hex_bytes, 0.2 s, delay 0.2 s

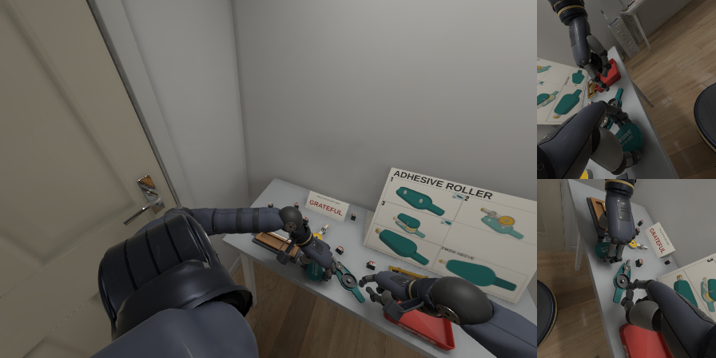R 296 570 176, 4 98 -20, -17 21 96, 0, tips 33 78 94, 29 110 121, 5 40 64, -10 37 59, -22 38 54. L 149 615 287, 0 100 0, -92 0 40, 45, tips 16 -17 124, 24 -77 125, 6 -78 125, -10 -43 56, -22 -42 51. Camera 1435, 0 63 78, 100 0 0

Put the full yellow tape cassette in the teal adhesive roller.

800800800800800800FFF7FF7F380E8008008008008008008008008008008008007FD7FF809800800800AD8800800800800800800800800800800800800800800800
